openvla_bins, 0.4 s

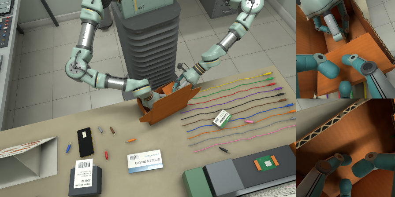R 49 44 1041, 34 38 86, 81 35 -48, 12, tips 0 3 144, 16 10 109, -17 9 108. L 138 -37 1002, -67 64 37, -47 -76 46, 9, tips 0 1 147, 17 -10 108, -16 -10 106. Base. Camera 944, -7 -49 -87

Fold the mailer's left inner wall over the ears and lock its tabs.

128 128 128 128 128 128 55 128 128 128 128 128 128 128 128 128 133 130 136 155 172 102 19 128 128 127 128 128 128 127 128 130 128 128 128
